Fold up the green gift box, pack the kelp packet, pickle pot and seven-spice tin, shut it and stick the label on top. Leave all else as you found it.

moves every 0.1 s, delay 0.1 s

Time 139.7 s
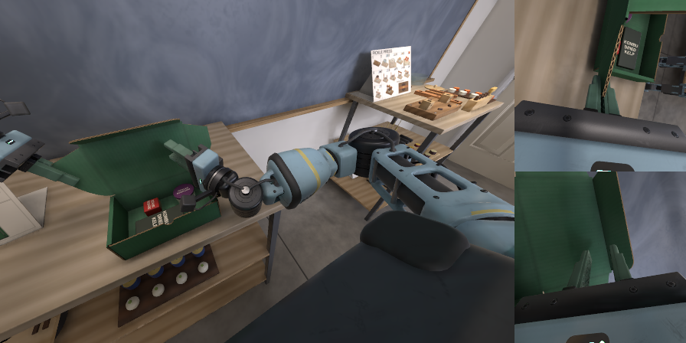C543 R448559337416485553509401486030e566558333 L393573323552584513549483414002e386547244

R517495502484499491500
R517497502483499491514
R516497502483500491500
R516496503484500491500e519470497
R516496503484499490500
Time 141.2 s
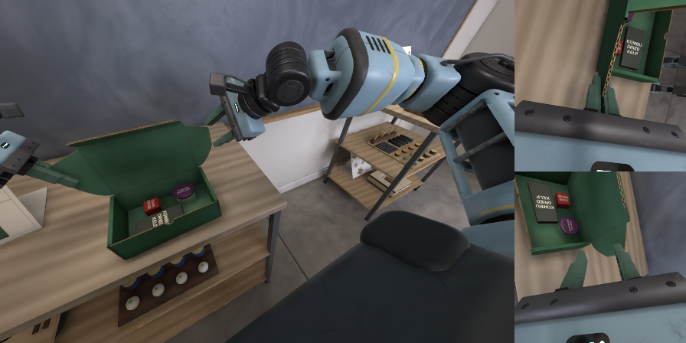C543 R471554346430568523463439570044e586525327 L394573321546586523550497413002e379551236

R501501517484500491500 L502500496506500504500e490502483
R501501516484500491500 L501500497e494498490
R501500516483500491500 Le499500498
R501501517483500491500
R500502517484499491500
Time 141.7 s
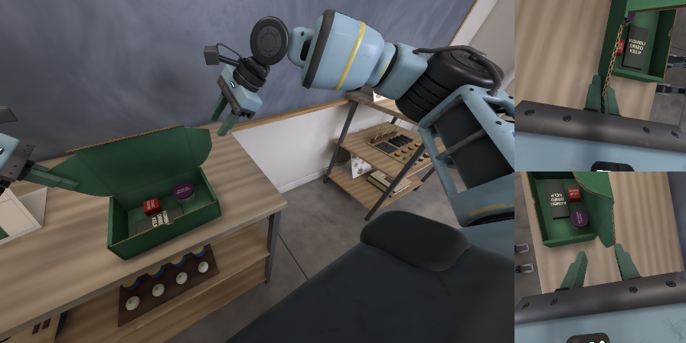C543 R472554355442582498455470584044e574525330 L394573320544586528550503413002e377552232

R498504516484499491500e466497504
R494510512485500492500
R486521506490500494500
R480533500494500496500
R477540494
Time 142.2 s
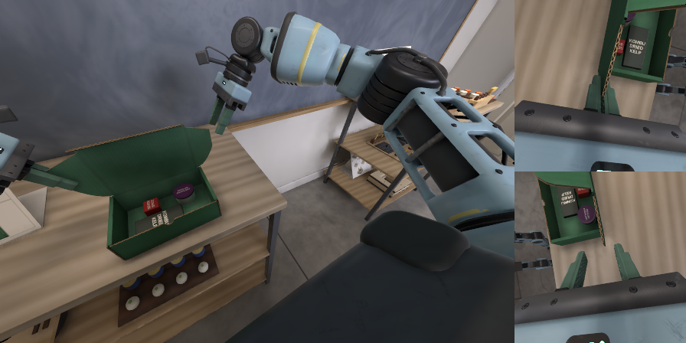C543 R466563360453585477451497587044e557528332 L394573320544586528550503413002e377552232

R480537492
R489520494
hold
L501500500
R500500500500500500460
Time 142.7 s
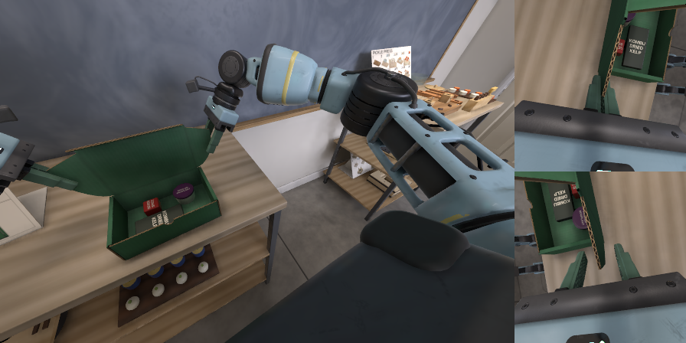C543 R461572357453586477451497587044e554533333 L394573320543586528550503413002e377552232

R500501500500500500460
R500500500500500500464
hold
hold
hold
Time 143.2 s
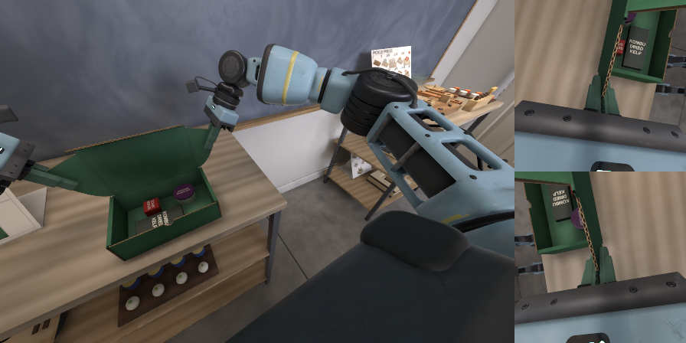C543 R461573357453586478452497587002e554533333 L394573320544586528550503413002e377552232

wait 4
R500500500 L500499500
Re501497499
hold
L500500500501500500500
hold
R500500500500501500500
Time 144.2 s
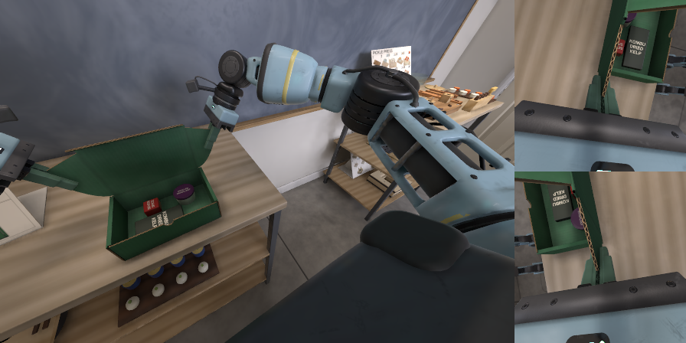C543 R461572358453586478451496587002e554532333 L394573320544586528550503413002e377552232

R501500497500507500500 L502500498501494500500
R503500495500514501500 L504500496501486500500
R503500493500517501500 L506499494501482500500
R502500492500518501500 L506499494501482500500
R501500492500518501500e515488497 L506500495501482500500
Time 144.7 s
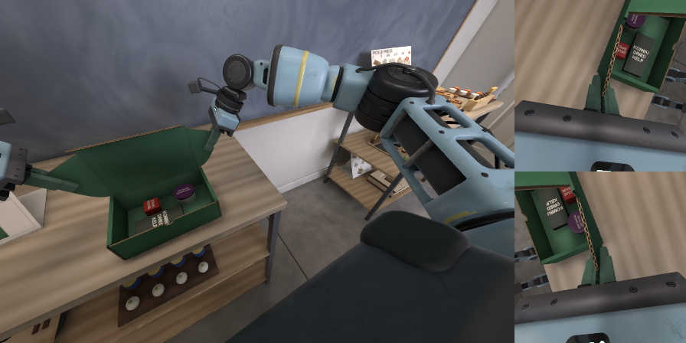C543 R462573355448585490474495597002e562530333 L396573318535585539569504428002e373554224

R501501492500518501500e512485496 L506501496501482499500
R500500492499519501500 L506500496501482499500
R500501492499519500500 L507501496501481499500e495499488
R499500493500518501500 L507499497501481499500
R499501492500518501500 L507500498501482499500
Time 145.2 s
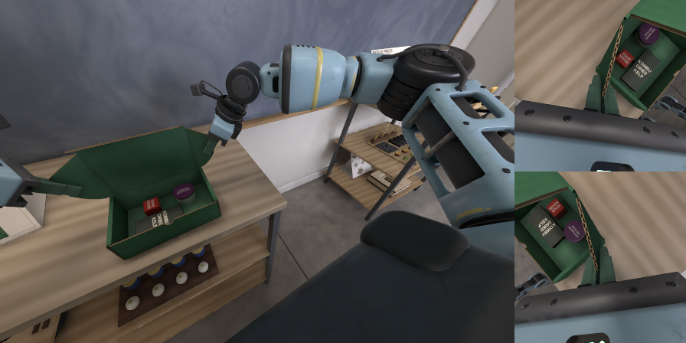C543 R462573351446583509509495599002e567522330 L399574315520584551590505456002e370554217

R499501492499518500500 L508501498501482499500
R498501492500518501500 L508500498501482499500
R497501493500518501500 L508500499501482499500
R496500493500518501500 L508500500501482499500
R496501493501518501500e486485495 L508500500502482500500
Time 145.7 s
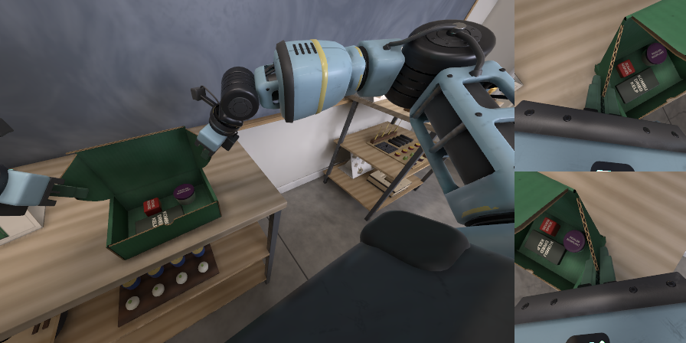C543 R462573347450582527543496590002e564515328 L403574314502583556599504490002e370555217

R496501492502518502500 L508501500503482500500
R496501492502518503500 L509501499504483500500
R496502492503517504500 L509502499505483500500
R496503492503517504500 L509502500506483500500
R495503492503517504500e479493496 L509502501506483500500
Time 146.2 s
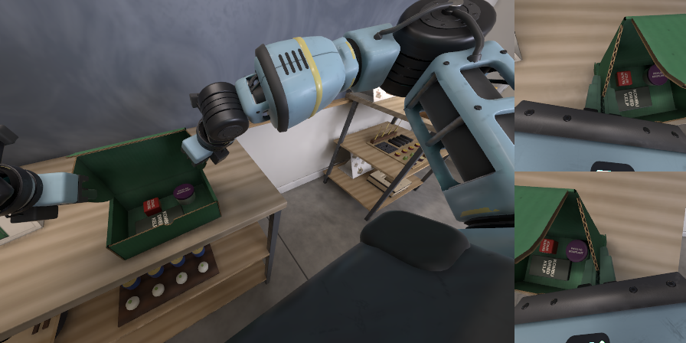C543 R460574343458578547572497570002e556510326 L407575313482578560597504525002e372556222

R495504493504516505500 L508503501507484501500
R496504493505515506500 L508504500508485501500
R497505492506514507500 L508505499510486501500e506506510
R497506492508512508500 L508506499511488502500
R498508493510509509500 L507507498513491504500
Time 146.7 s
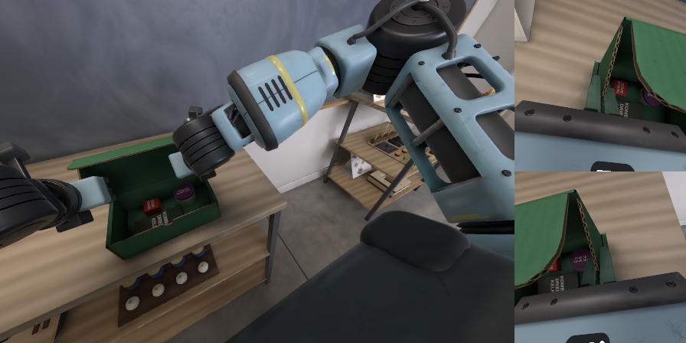C543 R458576339465567566589501546002e545510325 L411577313462567564586499552002e376559228

R500509493513505510500 L506509496515495506500
R501511493515502510500e482511501 L505510495516498508500
R502512494516499509500e481512500 L503511495515501509500
R502512495517497507500e480515500 L502511496515503511500
R502512495517496507500e481518501 L501512496514504511500
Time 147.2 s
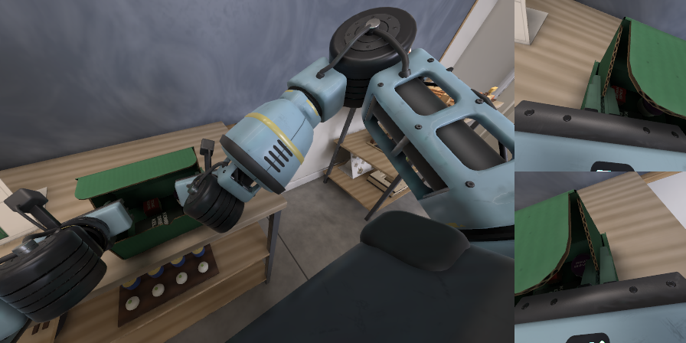C543 R460582336458540582590504544002e535516326 L413583310452539578584496554002e376568224

R501508497511497505500 L501508497509503508500
R500504498505498502500
hold
hold
R499500499500499500518 L501500501
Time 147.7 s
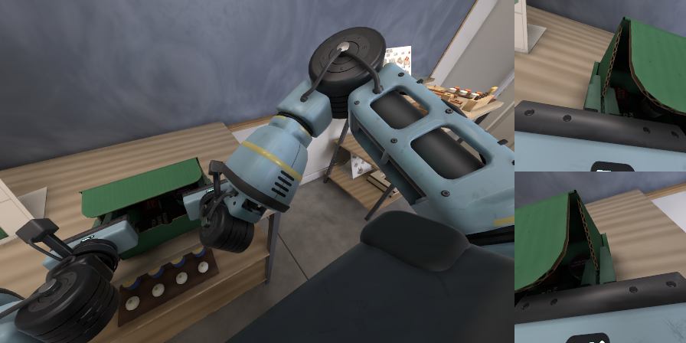C543 R460584336455529584589503546002e532519326 L414585309451529582586497551002e375571221

hold
hold
hold
R500500500
R504500493
R509499483500501500500
